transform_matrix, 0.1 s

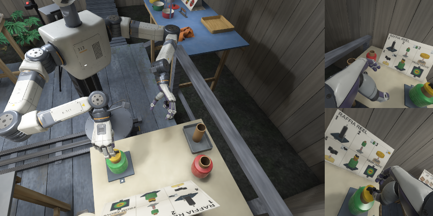R 590 -269 206, 18 -8 -98, 70 -69 19, 29, tips 15 25 124, 24 68 126, 7 69 125, -10 41 66, -21 39 60. L 625 -1 229, 8 -72 -69, -99 -11 0, 76, tips 15 -1 124, 23 -92 125, 6 -92 125, -10 -40 66, -22 -39 59. Camera 925 -374 906, -37 48 -80, 76 65 4
right matrix: 0.688 0.702 0.183 0.590 0.723 -0.686 -0.084 -0.269 0.067 0.191 -0.979 0.206; gripper: 0.029; thumb: 0.015 0.025 0.124; index: 0.024 0.068 0.126; middle: 0.007 0.069 0.125; ring: -0.010 0.041 0.066; little: -0.021 0.039 0.060
left matrix: 0.080 -0.994 0.080 0.625 -0.688 -0.113 -0.717 -0.001 0.721 0.002 -0.693 0.229; gripper: 0.076; thumb: 0.015 -0.001 0.124; index: 0.023 -0.092 0.125; middle: 0.006 -0.092 0.125; ring: -0.010 -0.040 0.066; little: -0.022 -0.039 0.059

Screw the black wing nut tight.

right matrix: 0.619 0.736 0.273 0.590 0.781 -0.613 -0.118 -0.270 0.080 0.286 -0.955 0.209; gripper: 0.028; index: 0.023 0.069 0.126; middle: 0.007 0.070 0.125
left matrix: 0.080 -0.994 0.081 0.625 -0.688 -0.114 -0.717 -0.001 0.721 0.002 -0.693 0.229; middle: 0.006 -0.093 0.125; ring: -0.010 -0.040 0.065; little: -0.021 -0.039 0.060
